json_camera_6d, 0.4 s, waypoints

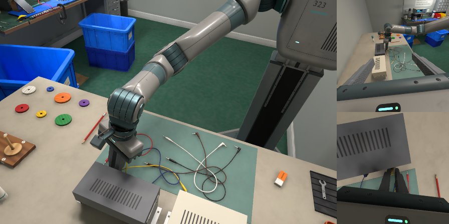R -164 179 671, -25 75 61, -74 -56 39, 14. L 320 86 365, -83 -3 56, 44 -66 60, 128. Camera 629, 8 -73 -68
{"right": {"position": [-0.164, 0.179, 0.671], "rotation": [-0.628, 0.349, -0.695, -0.736, -0.555, 0.386], "gripper": 0.014}, "left": {"position": [0.320, 0.086, 0.365], "rotation": [-0.356, -0.746, -0.563, 0.438, -0.665, 0.605], "gripper": 0.128}}

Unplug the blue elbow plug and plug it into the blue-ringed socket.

{"right": {"position": [-0.144, 0.160, 0.656], "rotation": [-0.547, 0.257, -0.796, -0.781, -0.500, 0.375], "gripper": 0.021}, "left": {"position": [0.320, 0.086, 0.365], "rotation": [-0.355, -0.747, -0.562, 0.438, -0.664, 0.606], "gripper": 0.128}}
